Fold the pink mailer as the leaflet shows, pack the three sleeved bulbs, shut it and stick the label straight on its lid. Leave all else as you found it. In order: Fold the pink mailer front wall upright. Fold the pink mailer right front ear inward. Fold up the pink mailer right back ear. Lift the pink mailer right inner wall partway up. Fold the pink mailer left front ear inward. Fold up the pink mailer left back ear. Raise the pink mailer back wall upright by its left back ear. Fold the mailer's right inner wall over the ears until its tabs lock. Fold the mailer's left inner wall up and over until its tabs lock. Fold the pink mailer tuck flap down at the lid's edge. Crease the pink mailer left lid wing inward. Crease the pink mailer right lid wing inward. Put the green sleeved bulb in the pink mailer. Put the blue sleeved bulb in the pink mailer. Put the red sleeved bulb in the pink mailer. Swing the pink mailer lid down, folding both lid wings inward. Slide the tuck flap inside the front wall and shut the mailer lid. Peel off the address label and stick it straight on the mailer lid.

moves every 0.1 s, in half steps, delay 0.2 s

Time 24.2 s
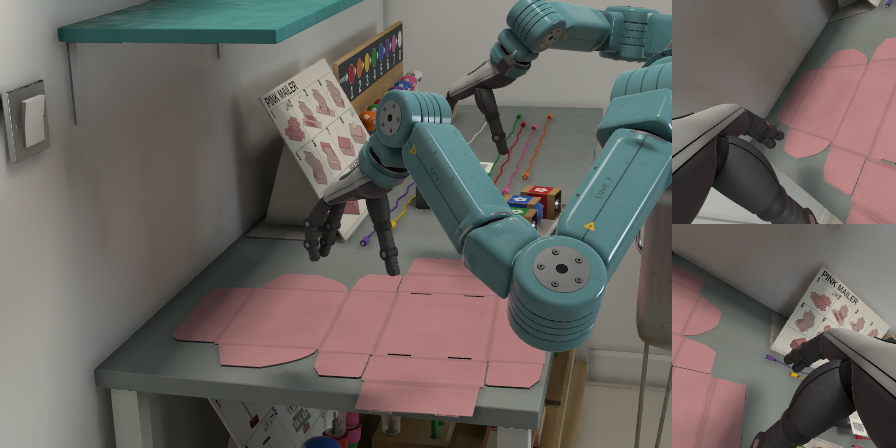C518 R550610689500600500423500564096t515488623i521606624m504606625e620575724 L502623591500600500577500436096t515512623i521394624m504394625e552609520

hold
R500494500e503478500 L500494500
R502480499e509444499 L502480499e501488504
R502466499e512422496 L502466499e502478506
R502466499e513426494 L500466500e501472504
R498480501e509446496 L498480501e501480502
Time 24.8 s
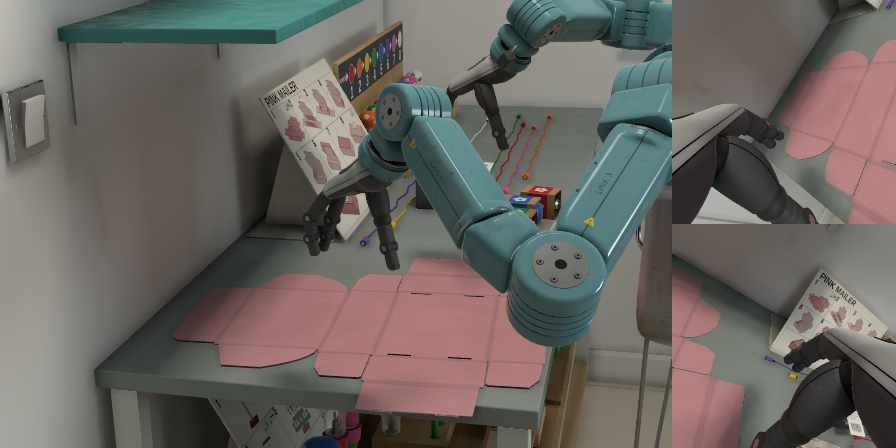C518 R550606689500600500423500564096t515488623i521606624m504606625e621565724 L502619590500600500577500436096t515512623i521394624m504394625e552607521

Re504472499 Le500494500
hold
L500500500
hold
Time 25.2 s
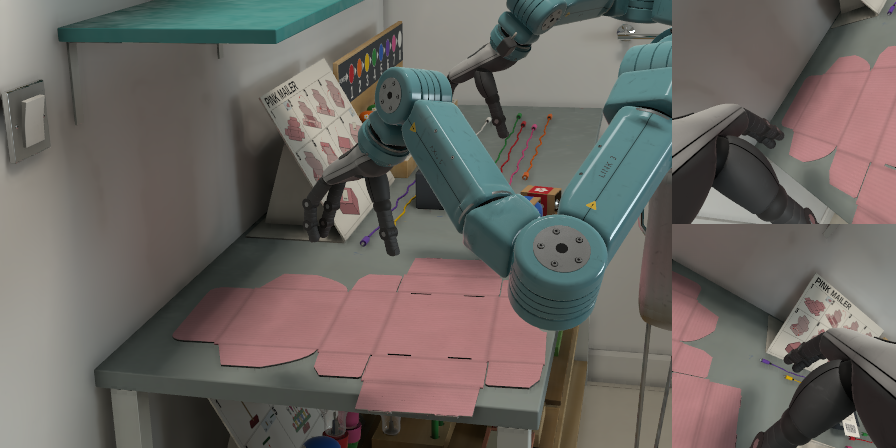C518 R549604689500600500423500564096t515488623i521606624m504606625e622558723 L501617591500600500577500436096t515512623i521394624m504394625e552604521

hold
R500500500 B500500503
B498498513
B496496527
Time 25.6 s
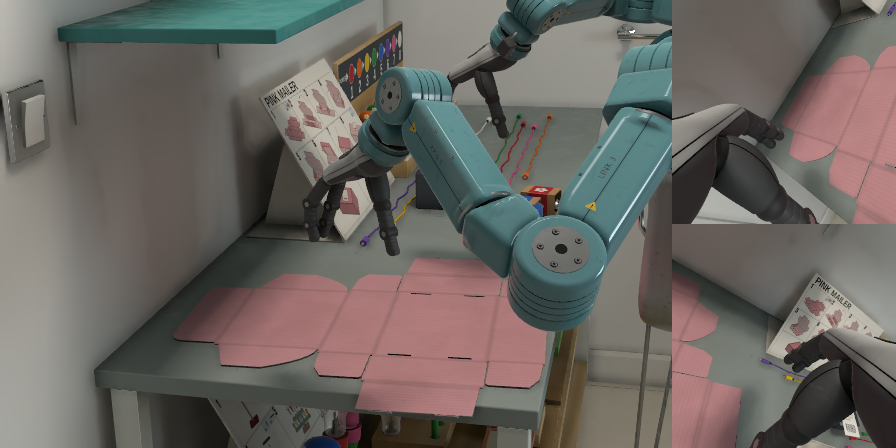C518 R549604689500600500423500564096t515488623i521606624m504606625e622557723 L502616590500600500577500436096t515512623i521394624m504394625e552604521

B494495541
B493493553
B492492563
B491491569
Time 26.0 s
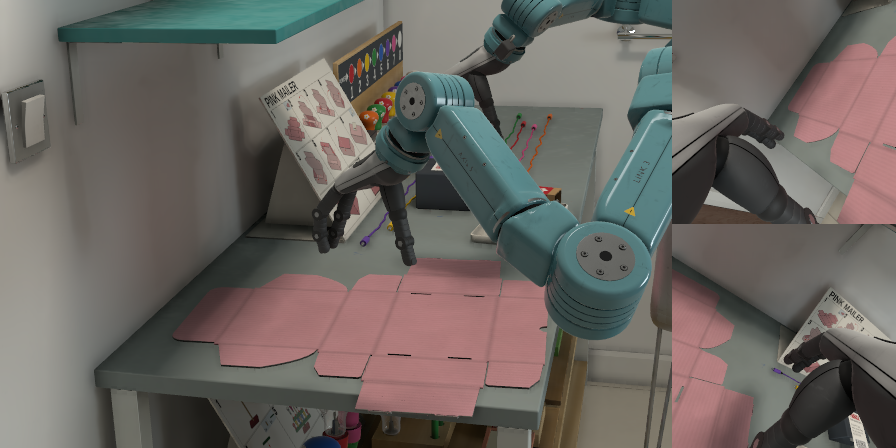C518 R544604677500600500416500554096t515488623i521606624m504606625e612557720 L508616574500600500584500446096t515512623i521394624m504394625e566604511

B490491571
B490491569
B491491565
B492492557
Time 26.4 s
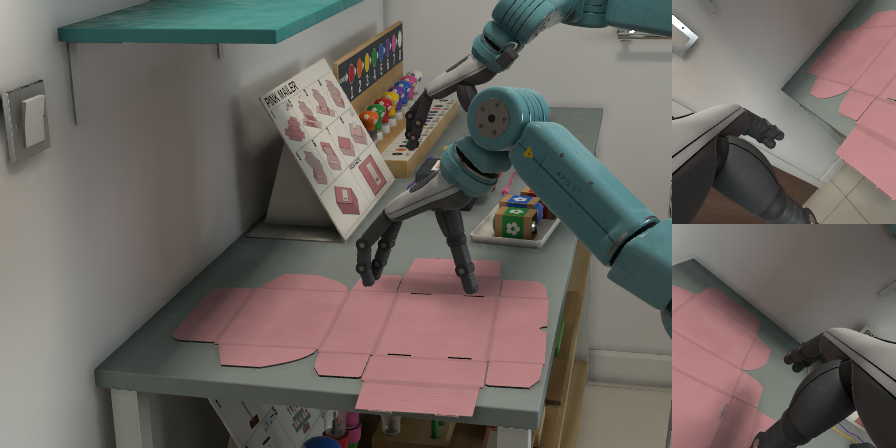C518 R537604655500600500406500535096t515488623i521606624m504606625e595557712 L524616547500600500594500465096t515512623i521394624m504394625e594604497

B494494547
B496496534
B498498520
hold
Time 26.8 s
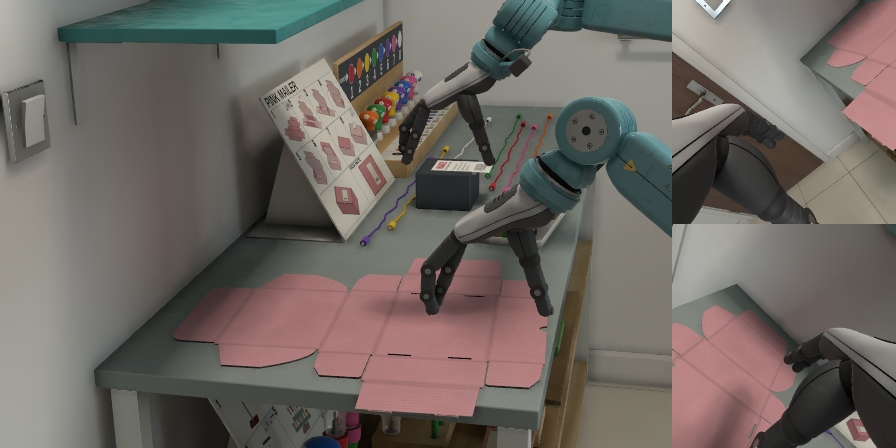C518 R536604640500600500402500521096t515488623i521606624m504606625e584557704 L539616530500600500598500479096t515512623i521394624m504394625e615604492

hold
hold
hold
hold
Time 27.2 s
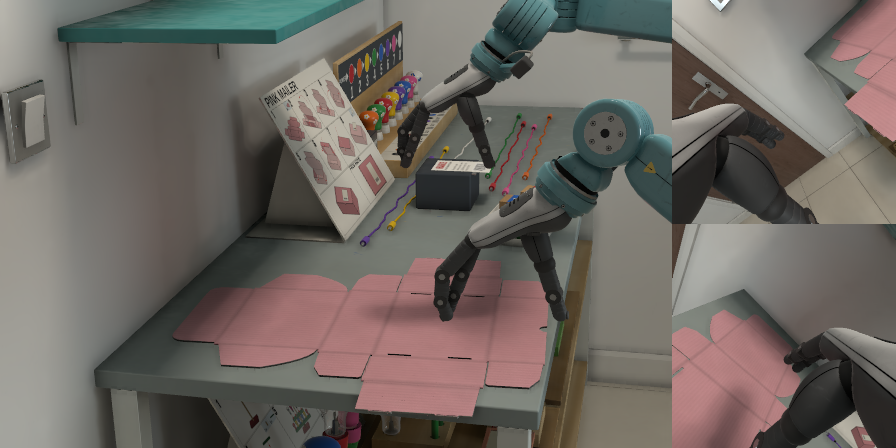C518 R535604638500600500402500520096t515488623i521606624m504606625e583557703 L540616529500600500598500480096t515512623i521394624m504394625e617604491

hold
R500502497497500500500
R503508490493498497500
R504514482488494496500
R506520474485492496500
R509522464478492493500
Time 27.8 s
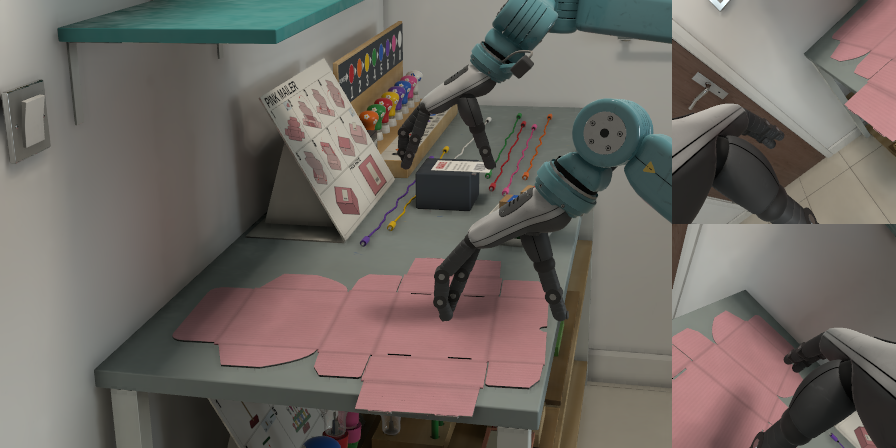C518 R536605637501600497402502519096t515488623i521606624m504606625e583559704 L540616529500600500598500480096t515512623i521394624m504394625e617604491

R515526455473490492500
R517526448467490492500e504534512
R523526442460488489500e505538511
R526522437455488488500e508546514
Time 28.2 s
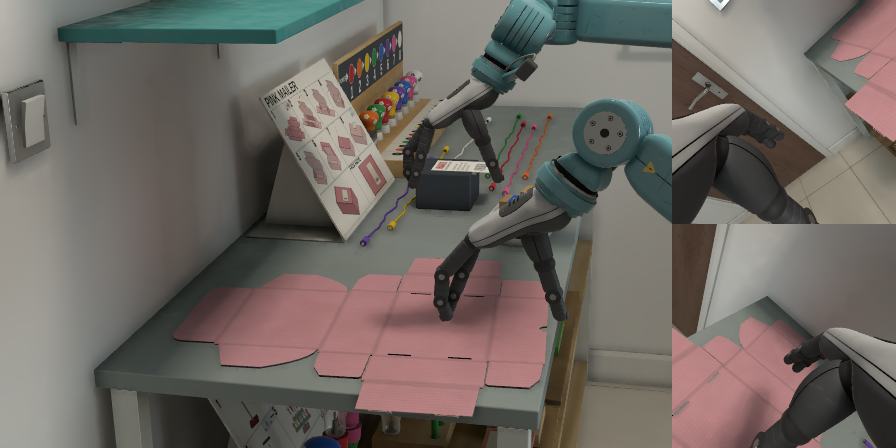C518 R538610628507598480401509511096t515488623i521606624m504606625e583566705 L540616529500600500598500480096t515512623i521394624m504394625e617604491

R531518434449488487500e510554515
R533510432444490486500e513558515
R536498433440490484500e518562514
R538488436437492484500e522566514
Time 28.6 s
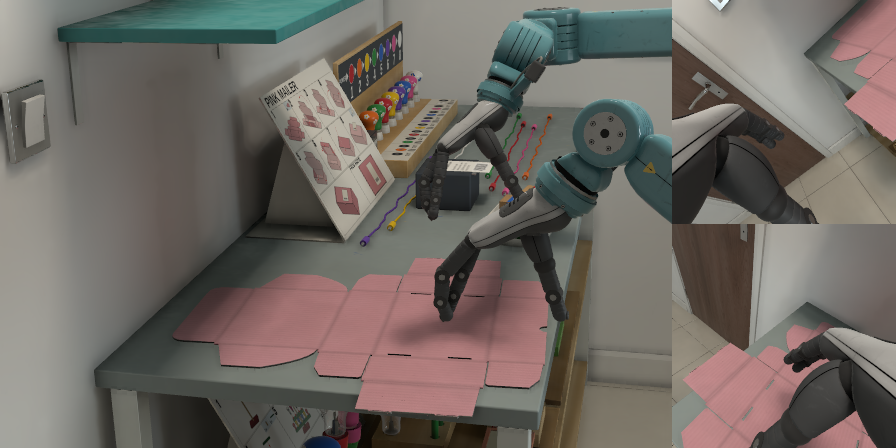C518 R545614613518584449402519498096t515488623i521606624m504606625e585576708 L540616529500600500598500480096t515512623i521394624m504394625e617604491

R538476443431496483500e528568515
R535464453427498483500e533570518
R531454468423500481500e538572515
R524444483422504480500e542572514
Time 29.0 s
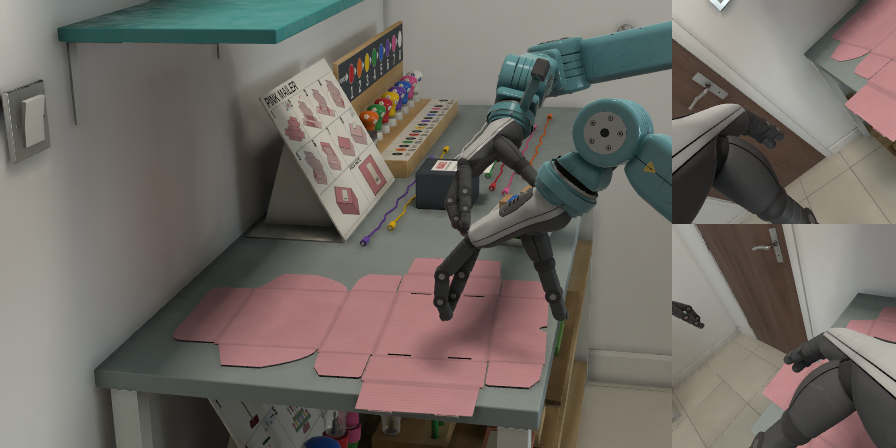C518 R553609599529549418405526482096t515488623i521606624m504606625e591590711 L540616529500600500598500480096t515512623i521394624m504394625e617604491

R518436502419508479500e548572512
R513430522416512479500e554570511
R504428547411516472500
R495426570407516463500
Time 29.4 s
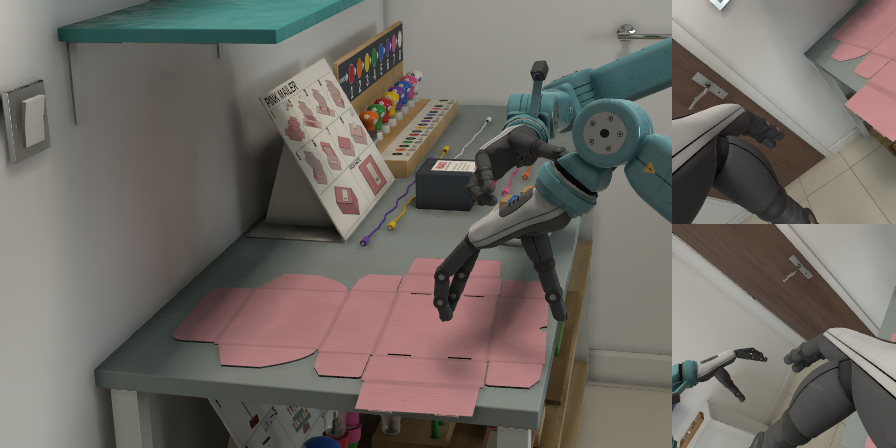C518 R558594596529492405408525470096t515488623i521606624m504606625e600605713 L540616529500600500598500480096t515512623i521394624m504394625e617604491

R481428597398516450500
R461434628383510431500e555546505
R442454649371502415500e547536501
R431484647369492409500e537528496
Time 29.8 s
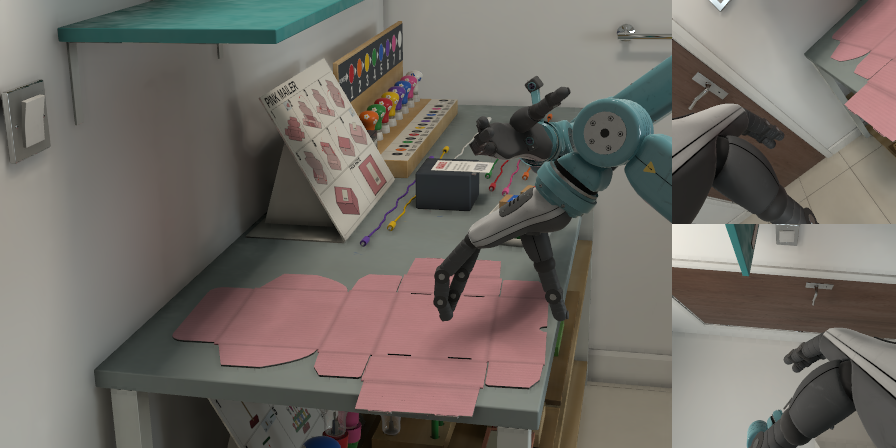C518 R554576614504426433413530462096t515488623i521606624m504606625e613617715 L540616529500600500598500480096t515512623i521394624m504394625e617604491

R432516629373486414500e529524492
R439542607377484420500e520520491
R448562586382484427500e516516491
R460578568385484432500e514514492
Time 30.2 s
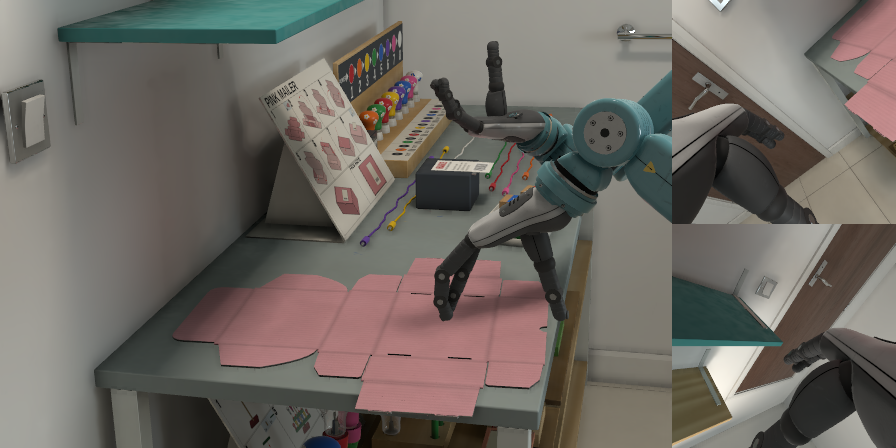C518 R539574647450415514436526428096t515488623i521606624m504606625e620622714 L540616529500600500598500480096t515512623i521394624m504394625e617604491

R474588550390488436500e514512492
R487594534394494438500e511512492
R500596517401498440500e511510492
R512592504408502443500e511510495
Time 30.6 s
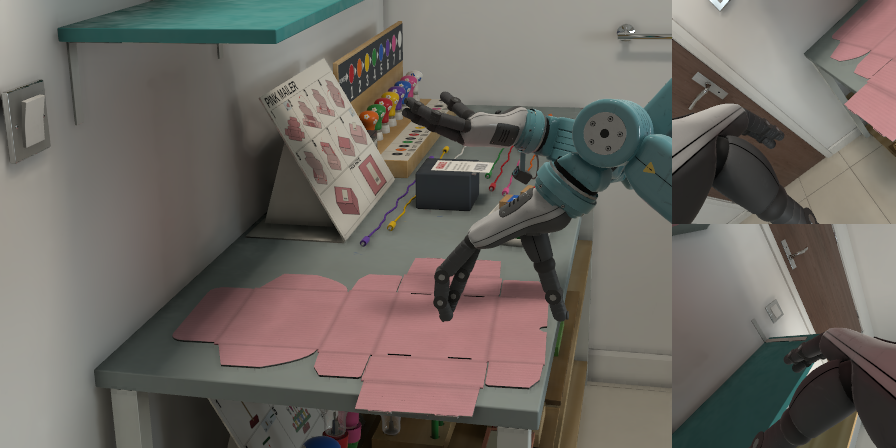C518 R530594662418480554448487416096t515488623i521606624m504606625e623625713 L540616529500600500598500480096t515512623i521394624m504394625e617604491

R522586497415504445500e511510495
R531578488421508448500e511508495
R536570482429510452500e509508496
R540560477436510455500e509506496
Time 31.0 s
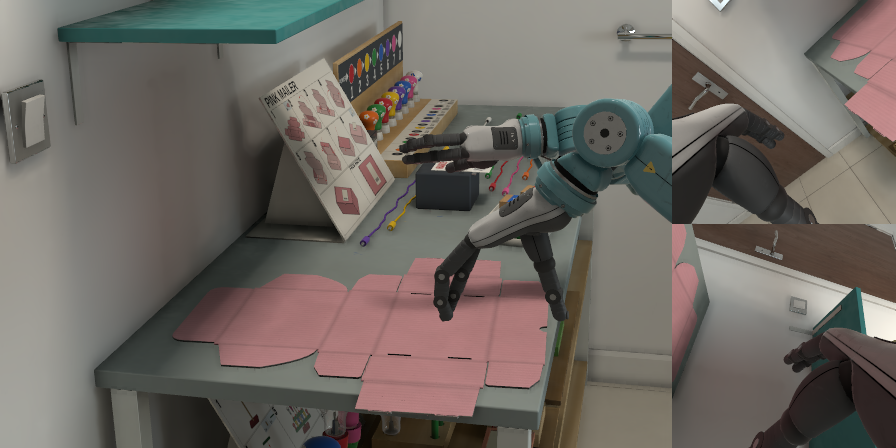C518 R534616663425549545435459436096t515488623i521606624m504606625e625627711 L540616529500600500598500480096t515512623i521394624m504394625e617604491

R541552475445510458500e509506496
R543542477452510460500e508506497
R541534478460510465500e506506498
R537526479466508470500e506504498
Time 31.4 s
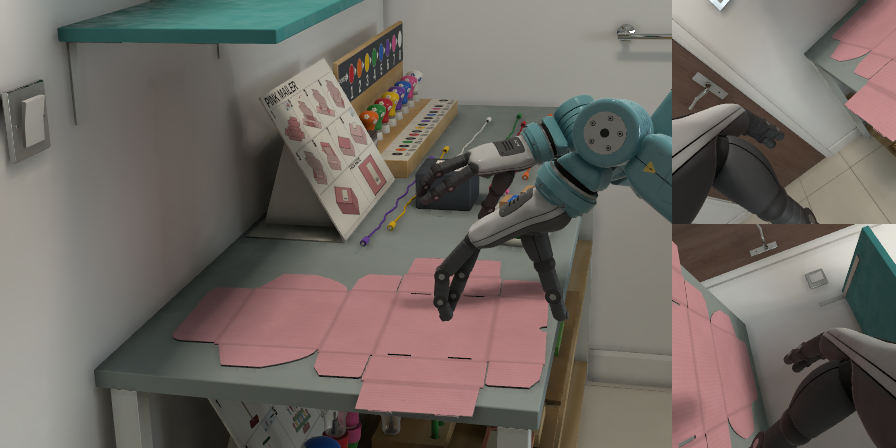C518 R543630657450584519417460460096t515488623i521606624m504606625e627628711 L540616529500600500598500480096t515512623i521394624m504394625e617604491

R532520482473506475500e506502498
R527516486478506479500e504502499
R520512491486506483500e502502499
R513506494490504490500
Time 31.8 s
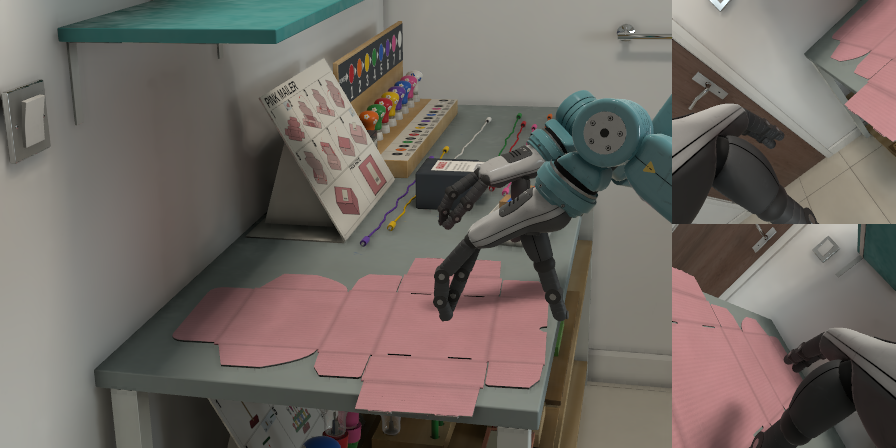C518 R551635652470595500408471474096t515488623i521606624m504606625e629629710 L540616529500600500598500480096t515512623i521394624m504394625e617604491

R508502497494500495500
hold
R500500500
hold
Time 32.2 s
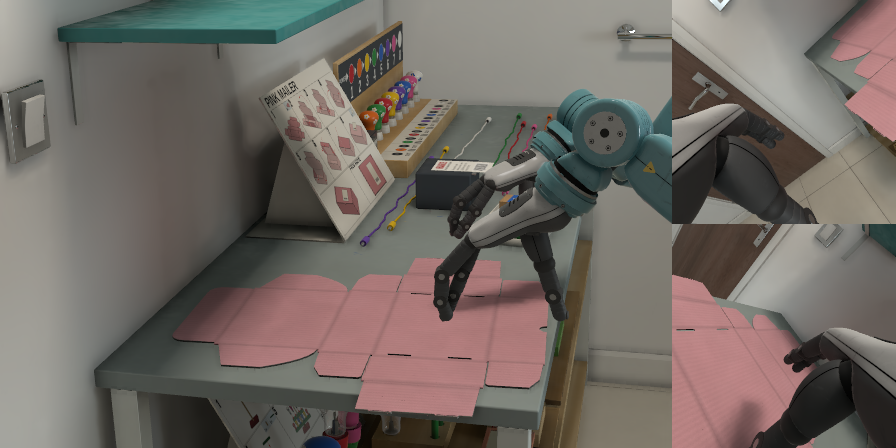C518 R554637650476597494406476478096t515488623i521606624m504606625e629629710 L540616529500600500598500480096t515512623i521394624m504394625e617604491

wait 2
Ri499500500m500487500
Ri496500500m500461491
Ri495500500m501444468
Ri496500500m502455454
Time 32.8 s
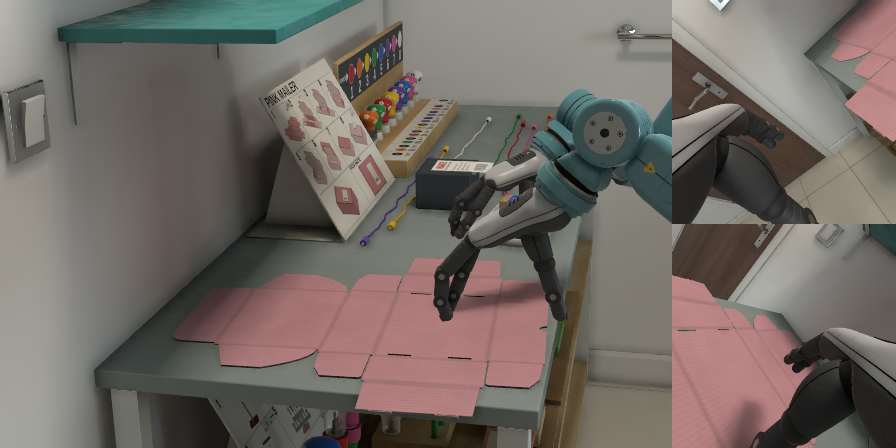C518 R554637650476597494406476477096t515488623i521606624m504597625e629629710 L540616529500600500598500480096t515512623i521394624m504394625e617604491

Rm502478461
Rm501495480
hold
Rm500500498
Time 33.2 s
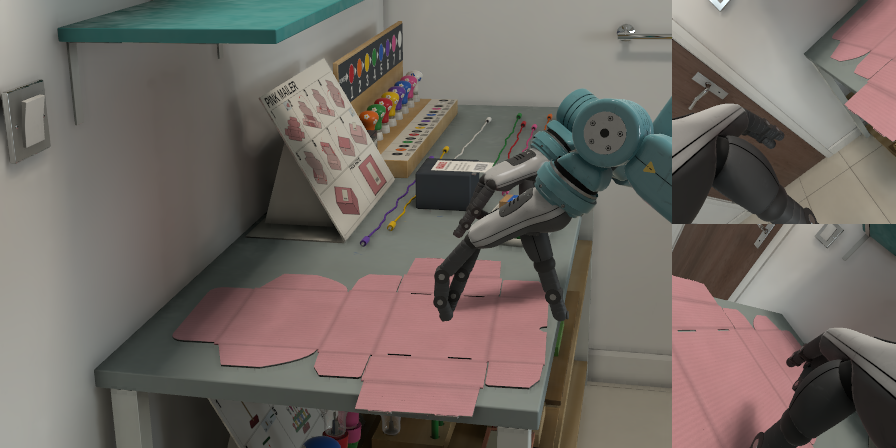C518 R554637650476597494406475477072t515488623i516605624m506544578e629629710 L540616529500600500598500480096t515512623i521394624m504394625e617604491

Rt500504501i499491501 L498502511500504500500t500496501i500504501m500504500
Rt500510501i499485501 L493506535500514500500t500490501i500510501m500510500
Rt500512501i500485496 L487508561500524500500t500489501i500512501m500512500
Rt500511499i500487489 L485512582500532500500t500487500i500512500m500512500
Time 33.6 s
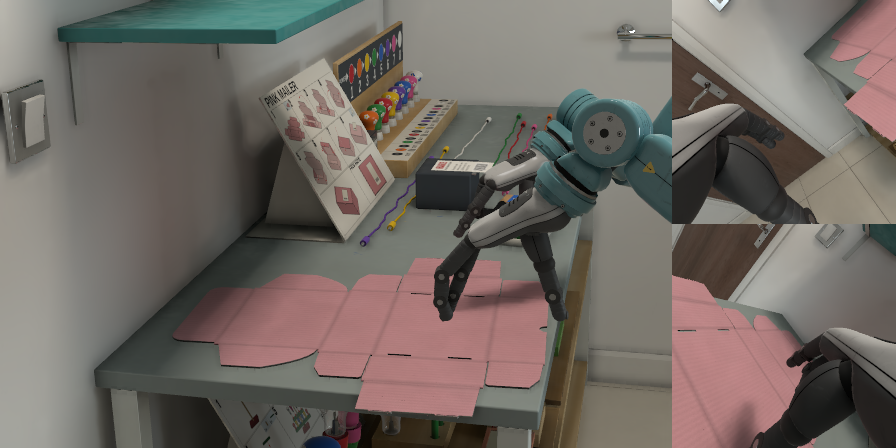C518 R554637650476597494406475477066t515490624i515599625m506544574e629629710 L539617531500600500598500478096t515510624i521397625m504396625e615603491

Rt500510494i501487483 L483514593500536500500t500488500i500511500m500512500
Rt500512488i500495491 L481514597501538502500t500493500i500504500m500503500e435494519
Rt500512484i500497493 L479514598503540500500t500499500m500501500e431518537
Rt499505491i500499498 L480514600503540500500t500499500i500500499m500501500e429532553
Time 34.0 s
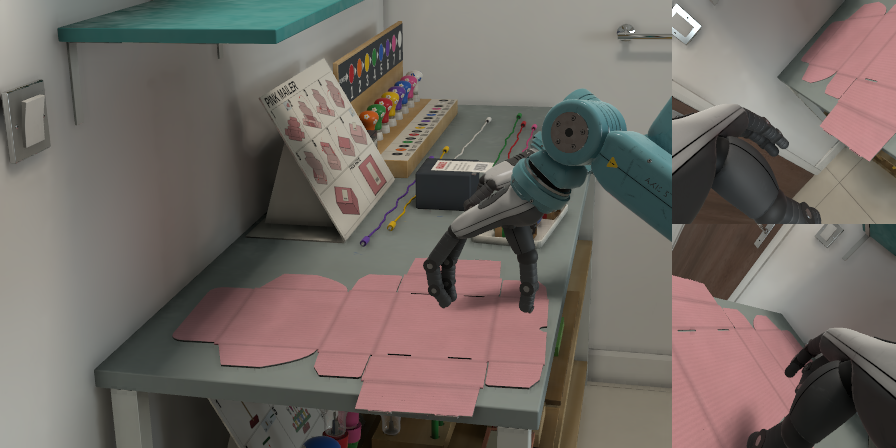C518 R554637650476597494406476477040t516506621i516579611m506544574e629629710 L536619548500600499590499456066t515494624i521413626m504412625e604599492

Rt500504494 L482514599500538500500t501483499i500511500m500507500e431536561
Rt500503500i500497500m500500499 L482514599500538500500t500499500i500501500m500501500
Rt500500499i500500499m500499500 L481514597501538502500t500502500i500500501m500502500
Rt500500499m500500501 L481514597503538500500i500497500
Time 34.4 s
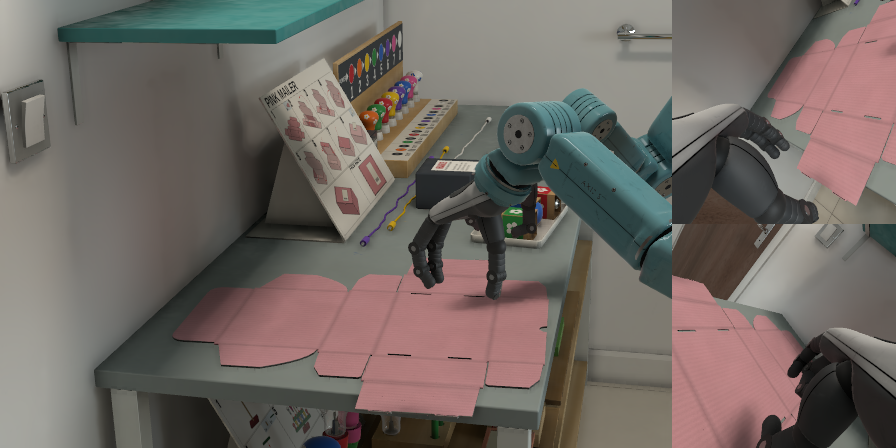C518 R554637650476597494406475477030t516516608i516577608m506544574e629629710 L532622569500600499574499432053t516485624i521418625m504415625e589606505

Ri500501500m500500501 L481514597502538499500
L481514597500538500500
L481514597501538502500
Rm500500499 L481514597501538502500
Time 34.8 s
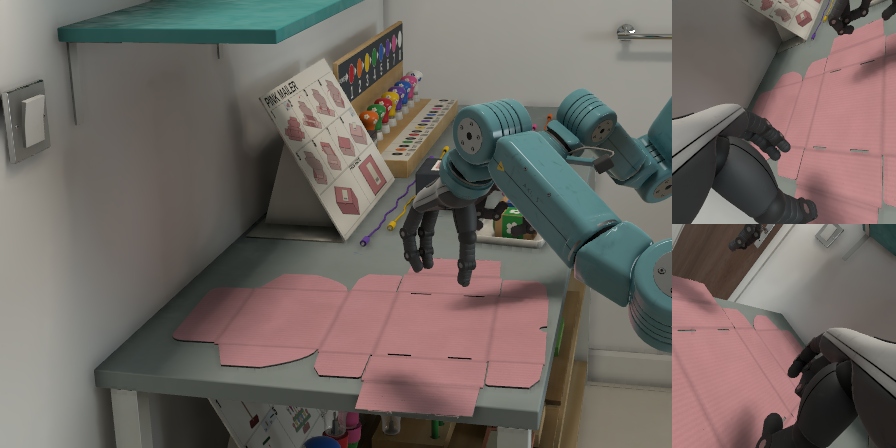C518 R554637650476597494406476477030t516516607i516577607m506543575e629629710 L528626590501600500552499414060t515491625i521416626m504415625e577609521

L482514596501538502500
L482514596501538502500
L483512590500536500500
L486510576500530500500
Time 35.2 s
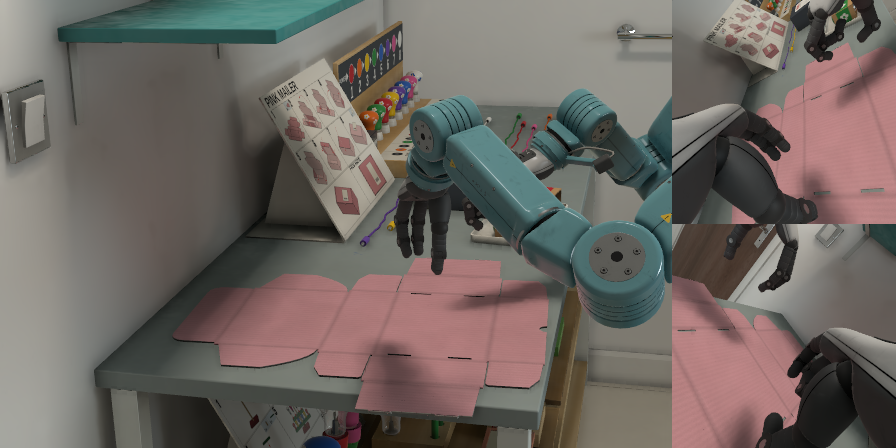C518 R554637650476597494406476477029t516516607i516577608m506543574e629629710 L524629611500600500525500403060t515491624i521416626m504416625e568608539

L489508554501520502500
L494504526501510502500
hold
hold
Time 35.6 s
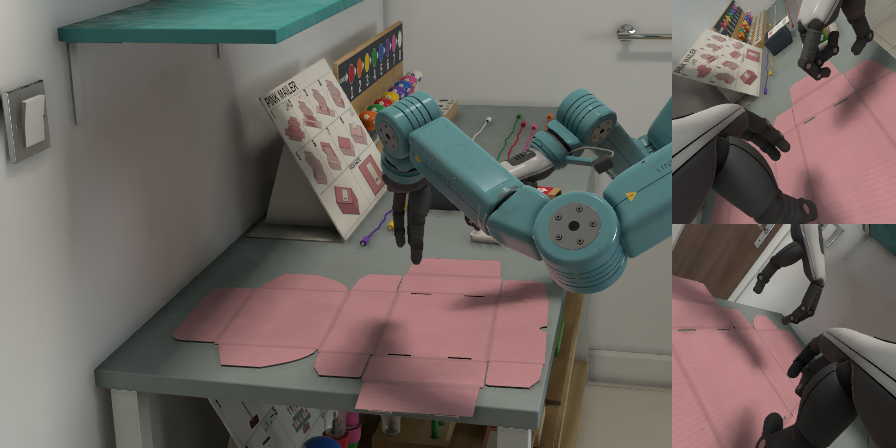C518 R554637650476597494406476477029t516516607i516577608m506543574e629629710 L521631625500600499506499400060t515491624i521416626m504416625e564605551

R508516494500504497500 L500524497
R516532488501510494500 L499548496
R521540485501512492500 L501568494
R521542485501510492500 L502576496
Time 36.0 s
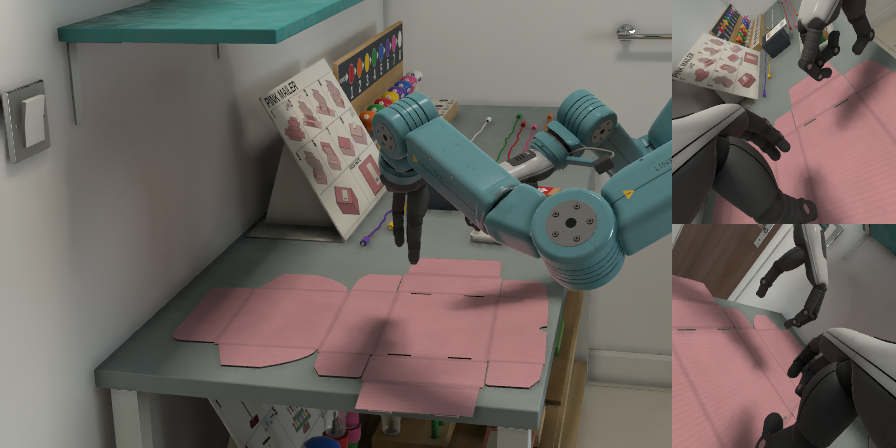C518 R555639650477597495405477479029t516516607i516577608m506543574e631631708 L521634625500600500506500400060t515491624i521416626m504416625e565607550

R522544487503510493500 L502584496
R522542487503510493500 L502580496
R521542485501510492500 L502566496
R521542485501512492500 L500550497
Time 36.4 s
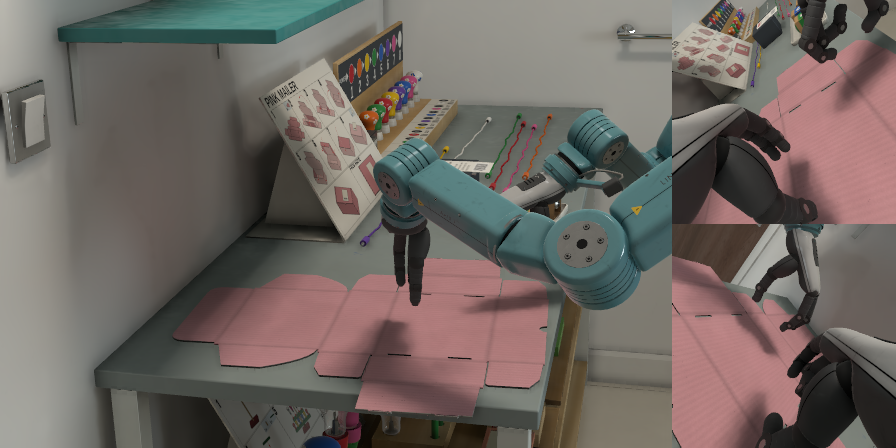C518 R560648647482598498402482487029t516516607i516577608m506543574e635634703 L521650624500600500506500400060t515491624i521416626m504416625e569613550

R522542487500512493500 L500540500
R522540487501510494500 L500532500
R520538486503510493500 L500528500
R516534488503508493500e510506486 L500526500
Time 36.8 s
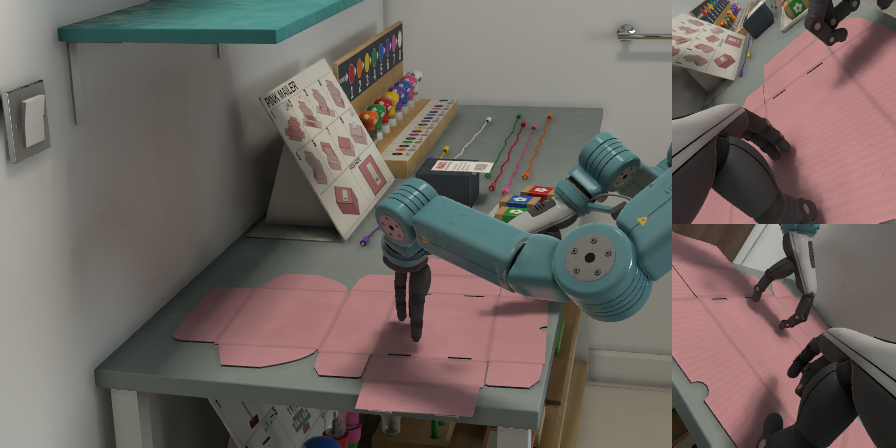C518 R565657644488599499401488495029t516516607i516577608m506543574e640637699 L521661624500600500506500400060t515491624i521416626m504416625e571616551

R510522493 L500522497
R502510499499502498500 L500522497t499499500
hold
Li500498500m500498500
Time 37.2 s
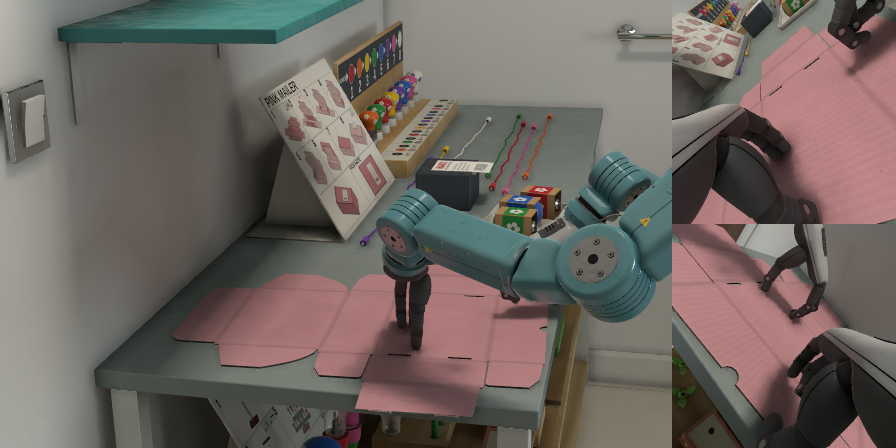C518 R568663642491600501400491499029t516516607i516577608m506543574e641638696 L521662624499600501506501400060t516492624i521417625m504417625e572616552

hold
Lt499498500i500497500
hold
R496500501 Li499497500m499498501
Lt499497500
R496500501
hold
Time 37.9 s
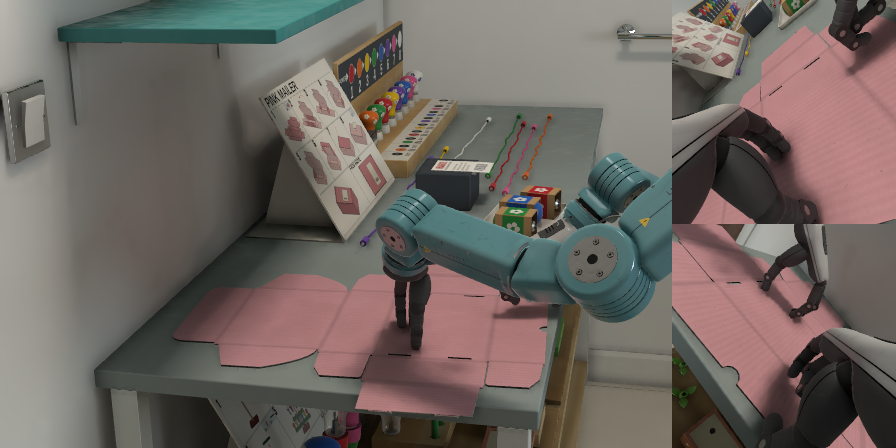C518 R568663642491600500400491500029t516516607i516577608m506543574e641638696 L521662624499600500505500400060t515492624i521417625m504416625e572616552

Li500496500m500498501
R497510502 Lt498497500
R496528501 Lt498497501
R490532503 Li500497501
R482520503 Lt498496501m500497502
R481506504 Lt498496500
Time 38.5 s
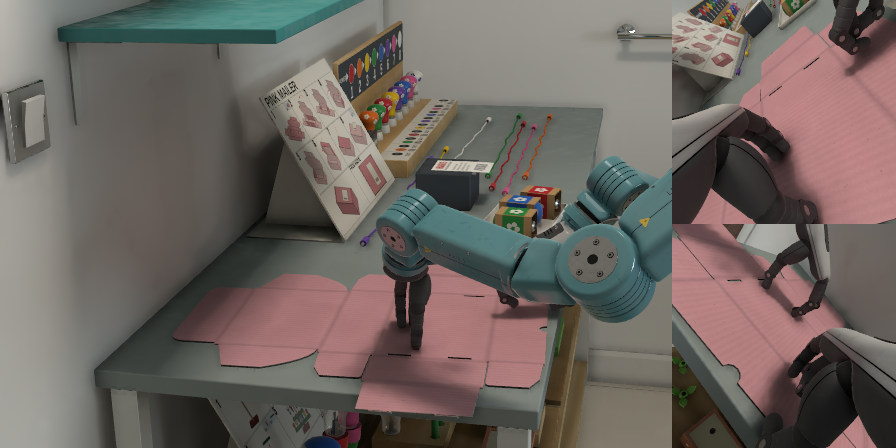C518 R568666642492600501400492500029t516516607i516577608m506543574e642638697 L521662624499600500506500400061t515492624i521414625m504416625e572616552

R485502503 Lt499494500i500503500m500501500
R490500503t501502499 Lt501485498i500510499m500505499
R492494503 Lt502474496i500518498m500509498
R497492500t500503499 Lt502471495i500519498
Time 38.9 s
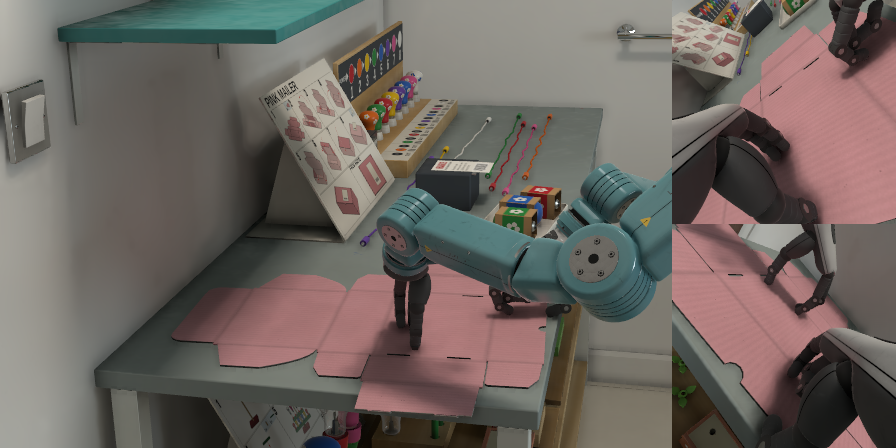C518 R566667642492600500400492500031t516514608i516577608m506543574e641638696 L521662624499600500506500400061t515491625i521414626m504416625e572616552

R503496498t500504498 Lt501484498i500511499m500502500
R508504497 Lt500504501i500503500m500497501
R503510498 Lt499520503i500494501m500495501
R496512501t499500500 Lt499523502i501489501m500492501
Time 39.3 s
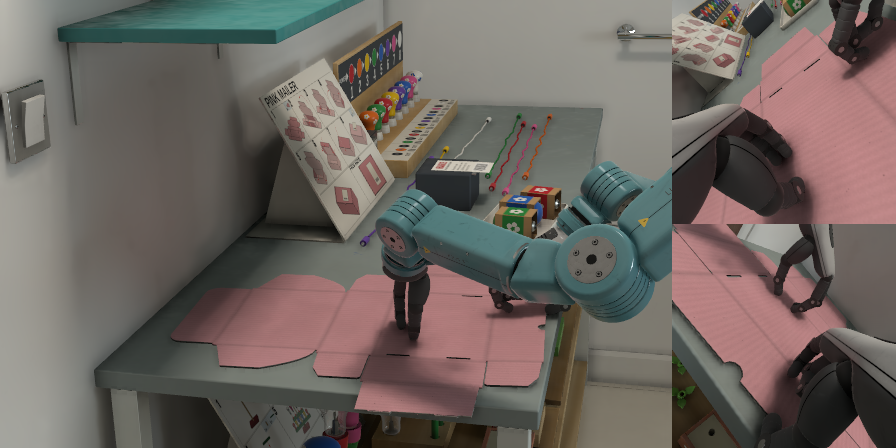C518 R566666642492600500400492500029t517517607i516577608m506543574e642638696 L521663625499600502506502400028t516467622i521425624m504423624e572617552

R487508502t499499501 Lt499525502i501488501m500492501
R485502503501500504500t499498501 Lt499524501i501487501m500493501
R490498503501500512500 Lt499522500
R497494502501500522500 Lt499520500i500496500
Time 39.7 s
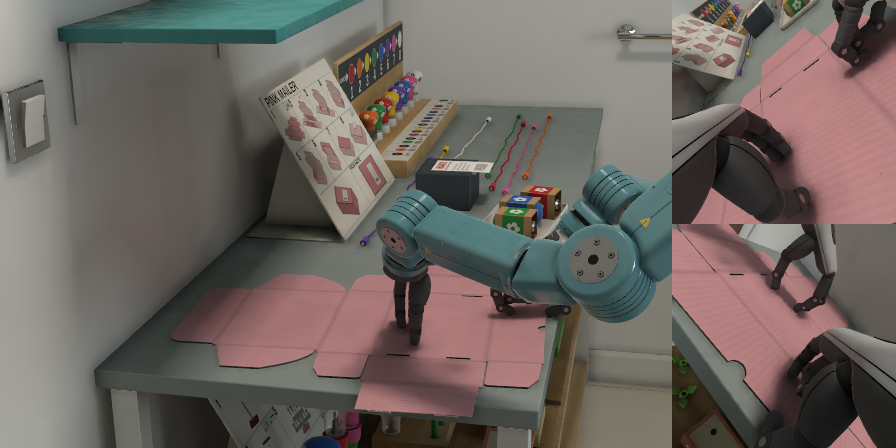C518 R566667642491600500400491500029t516516607i516577608m506543574e641638696 L521662625499600501506501400051t515482624i521416626m504416625e572616552

R501490502500500532500e534498520 Lm501497500
R501484502499500537500 Li500500499m501499501
R501480502499500537500t499502499 Lt500504500i500501500
R501476502500500534500 Lt500499500i499502500
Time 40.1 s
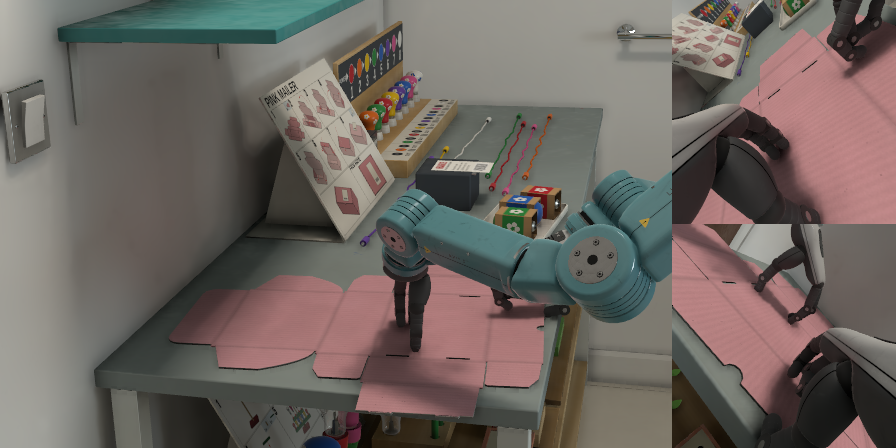C518 R565665642474597501403474500031t516515608i516577608m506543574e648638699 L521663624499600501506501400073t515501624i522411626m504414625e572617551

R498474501499500530500t499503498 Lt500496500i499503500m500500501
R491470501501500522500 Lt500494500i499504500
R487466502500500510500t500500499 Lt501492500i500505500
R478462503t500499501 Lt501490500i500505500m500501501
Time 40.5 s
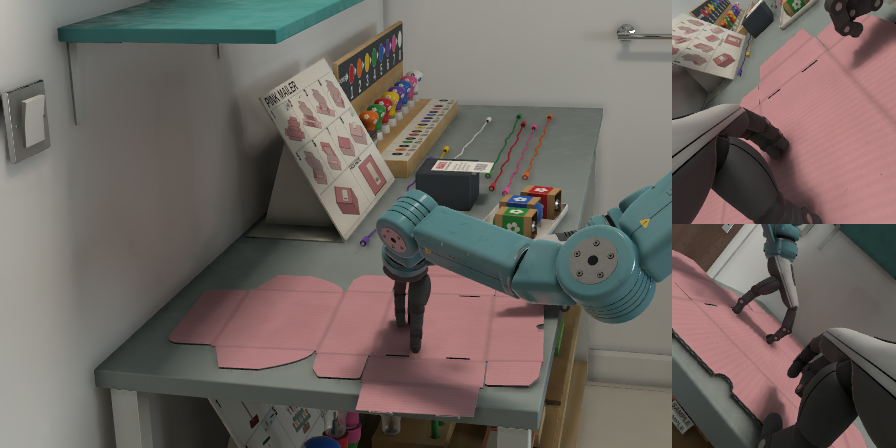C518 R565660643452588500412452500028t516517606i516577608m506543574e654637701 L521663624499600501506501400074t515502624i521411625m504414625e572617551

R472464505 Lt501489500i500505500
R463466507499500496500t500499500e455498502 Lt501489500i500505500m500502501
R451468510500500490500 Lt500489500m500503501
R439474511500500483500 Lt500489500i500504500
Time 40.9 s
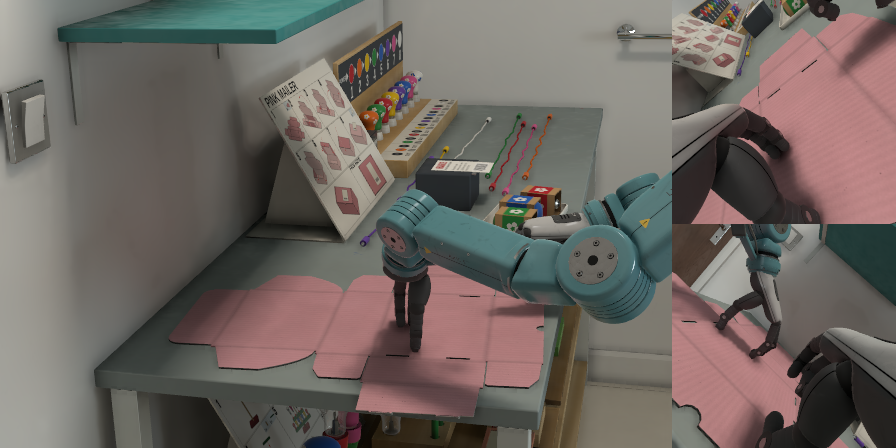C518 R560652643450587500413450500029t516517607i516577608m506543574e648637701 L521663624499600501506501400068t515497624i521414625m504413625e572617551

R433486513501500480500 Lt500489500m500504501
R432500514501500480500 Lt501489500
R432516514499500478500
R439526511499500478500 Lt501491501m500505502
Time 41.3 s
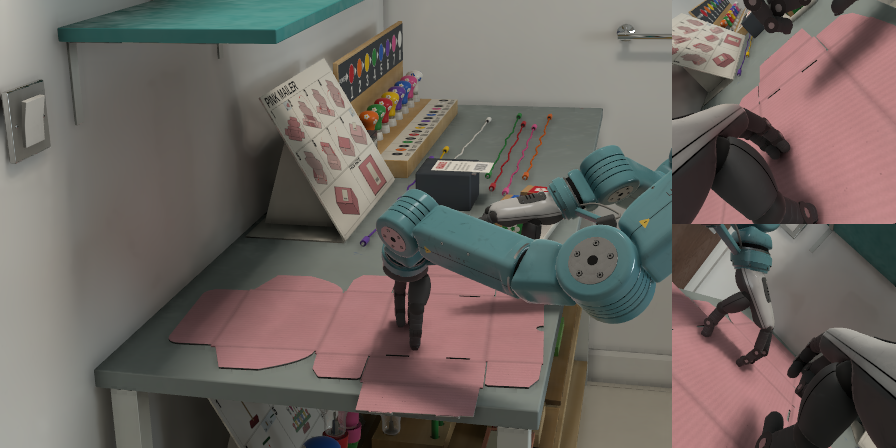C518 R548647646461592501408461500029t516517607i516577608m506543574e633636699 L521662624499600501506501400061t515492624i521417625m504413625e572616551

R450534509501500480500e455484495 Li500501501m500505501
R466530507501500487500 Li500499501
R483516504 Lt500495500i500498500m500505500
hold
